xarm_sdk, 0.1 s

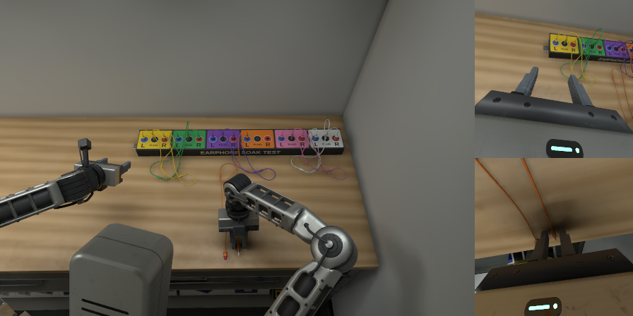R 369 -194 15, -39 -3 -92, 9 -100 0, 22. L 542 171 159, 74 -9 -66, -12 -99 0, 60. Base. Camera 15 -197 977, 57 2 -82, 4 -100 1
right.set_servo_cartesian([368.6, -194.0, 15.0, 180.0, 23.0, 5.0])
right.set_gripper_position(168)
left.set_servo_cartesian([541.8, 171.1, 159.0, -179.8, -48.5, -7.0])
left.set_gripper_position(462)
base.move(0.0, 0.0, 0.0)

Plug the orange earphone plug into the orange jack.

right.set_servo_cartesian([368.8, -193.1, 15.1, 180.0, 22.9, 5.0])
right.set_gripper_position(0)
